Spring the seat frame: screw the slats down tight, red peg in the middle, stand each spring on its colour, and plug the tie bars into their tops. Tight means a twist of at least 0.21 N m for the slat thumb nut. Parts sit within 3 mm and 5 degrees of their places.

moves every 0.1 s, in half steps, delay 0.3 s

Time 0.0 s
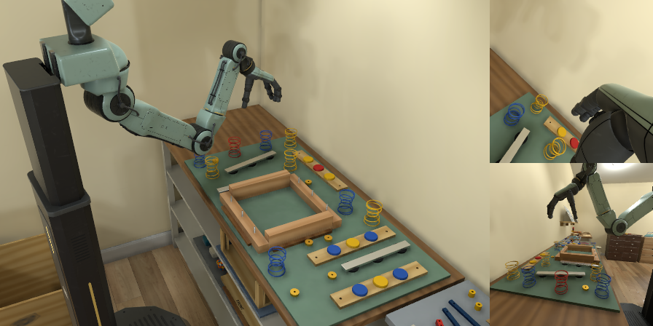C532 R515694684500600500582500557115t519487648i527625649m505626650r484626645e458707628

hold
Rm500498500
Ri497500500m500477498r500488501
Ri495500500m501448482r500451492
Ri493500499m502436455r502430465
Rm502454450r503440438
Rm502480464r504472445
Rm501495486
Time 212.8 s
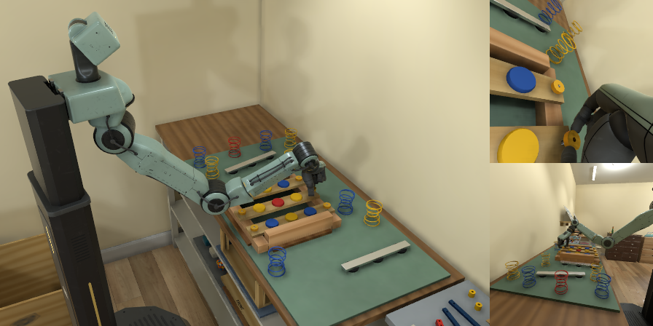C532 R566761622520598495525500597012t522534629i524576631m508553580r487551571e475739583

hold
hold
R500502500i500497499m500500501r500500501
R500502500500502503500t500501500i500499500
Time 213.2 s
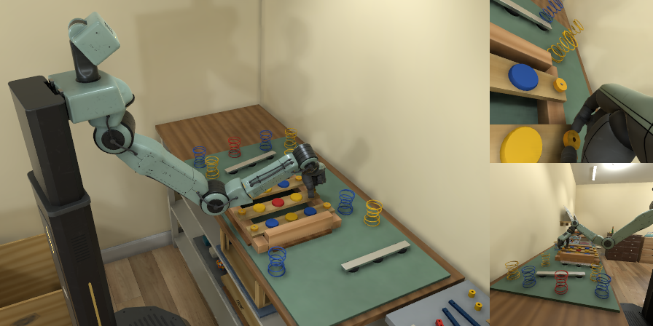C532 R566763622520598495525500597012t522534628i524576630m508553580r487551571e474740583

R500502500501502512500t500499500i500501500m500500499r500500499
R500502500506500521500m500500499r500500499
R502502499508500527500t500498500
R499500498507500525500i500501500
R482500493504500515500t500497500i500503500
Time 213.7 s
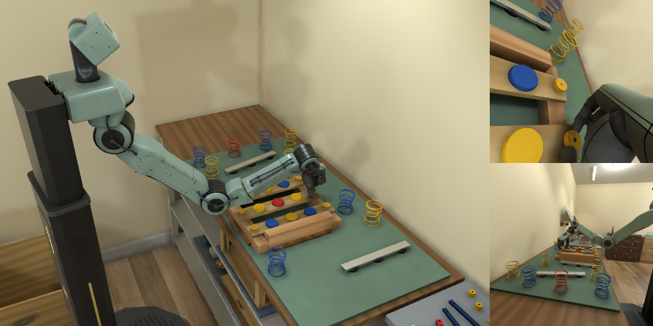C532 R566763622514599496526500597013t522533629i524577631m508553580r487551571e477737582

R472500486t500498500
R507498482t500499500
R548498483t500501500
R551500504i500497499
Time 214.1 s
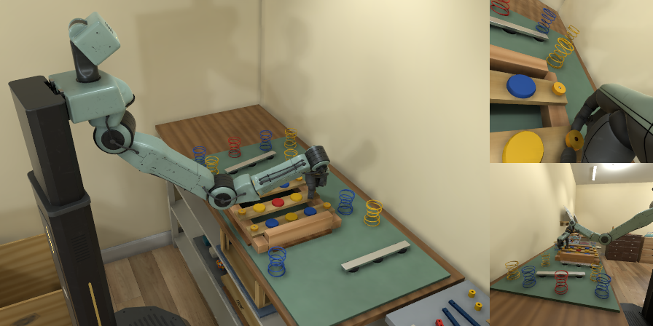C532 R563763622500600500525500597017t522531629i523580631m508553579r487551570e479735581

R524502524i500496498
R477498533i499499499m500500503r500499502
R444496523i499501500m500499506r500498506
R449500496m500499506
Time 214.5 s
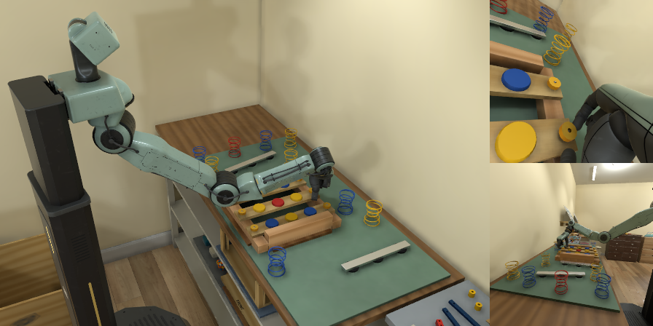C532 R570763621499600500525500597017t522531629i524581630m508553579r487551570e485728582

R479500473
R526500465m500500503r500500503
R557502479m500500503
R551500504r500500502
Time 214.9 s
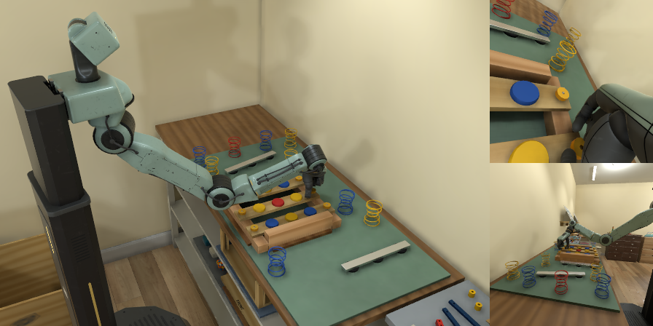C532 R561763623501600500526500597016t522531629i523581630m508552585r487549576e478735581

R521500527i500496499
R476498531i500499500r500500501
R445498520m500500501
R450500498
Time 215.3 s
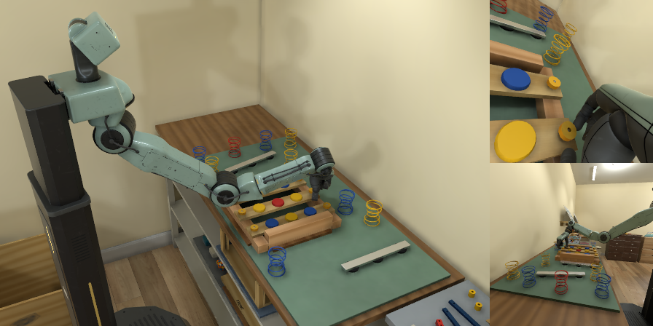C532 R570763621499600500525500597017t522531629i523582630m508552588r487549578e485727582

R480500475
R524502466
R554502478
R550500502
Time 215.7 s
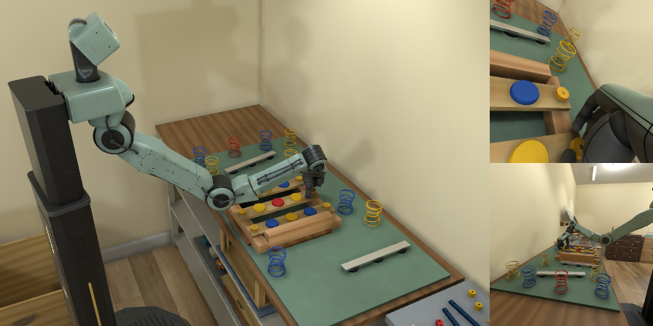C532 R561763623501600500526500597016t522531629i523581630m508552589r487549579e479735581

R521500527
R477498533
R445498520
R449500496
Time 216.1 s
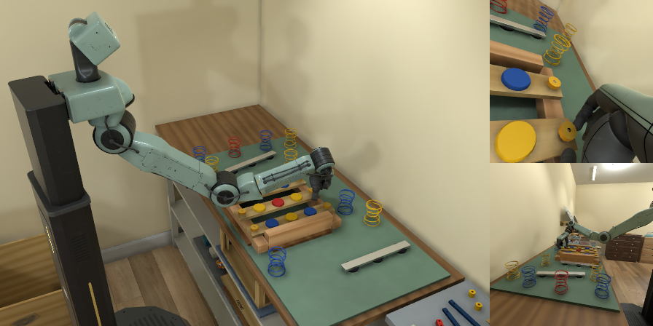C532 R570763621499600500525500597017t522531629i523582631m508552589r487549579e485728582

R478500474
R523500467
R555502480
R551500504
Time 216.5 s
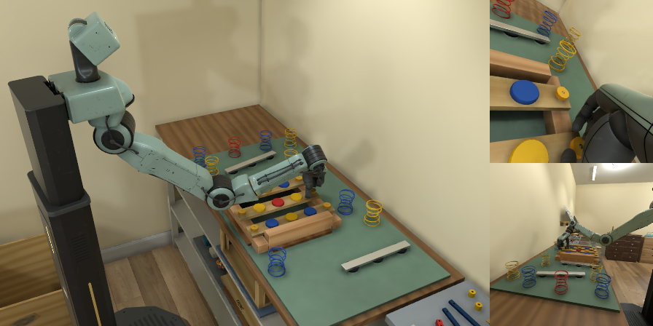C532 R561763623501600500526500597017t522531629i523582630m508552589r487549579e479735581

R522500526
R476498531
R445498520
R450500498
